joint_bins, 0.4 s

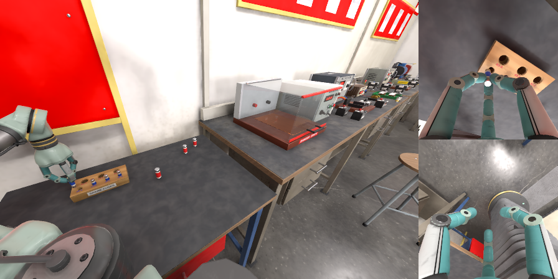R joints 135 42 -126 118 -88 87 38, 422 -207 960, 0 -1 -100, -100 3 0, 50, tips 0 -33 146, 29 16 147, -28 17 147. L joints 88 124 -77 86 -134 125 -40, 66 737 896, 0 0 -100, 74 67 0, 8, tips 0 12 146, 11 -6 146, -10 -5 146. Torso joints 246. Base. Head 40 30. Camera 101 69 1307, 66 55 -51, 64 -77 0

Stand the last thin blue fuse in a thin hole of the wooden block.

128 128 128 128 128 128 128 89 128 128 128 128 128 128 128 128 128 129 127 126 129 128 127 131 11 128 128 128 128 128 128 128 128 128 128 128 128 128 128 128
